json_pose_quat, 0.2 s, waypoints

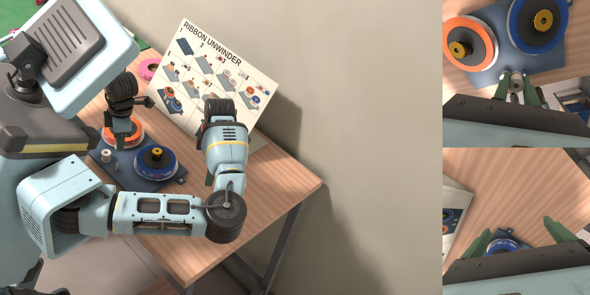R 507 -261 967, 0 0 -100, -67 -74 0, 110. L 371 -28 957, 0 1 -100, -51 -86 -1, 27. Base. Camera -331 -908 2054, 58 43 -69, 70 -70 15
{"right": {"position": [0.507, -0.261, 0.967], "rotation": [0.002, 0.932, -0.362, 0.000], "gripper": 0.110}, "left": {"position": [0.371, -0.028, 0.957], "rotation": [0.003, -0.965, 0.262, -0.001], "gripper": 0.027}, "base": [0.000, 0.000, 0.000]}

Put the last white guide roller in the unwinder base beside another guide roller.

{"right": {"position": [0.507, -0.261, 0.968]}, "left": {"position": [0.355, -0.043, 0.937], "rotation": [-0.001, -0.962, 0.271, 0.001], "gripper": 0.001}}
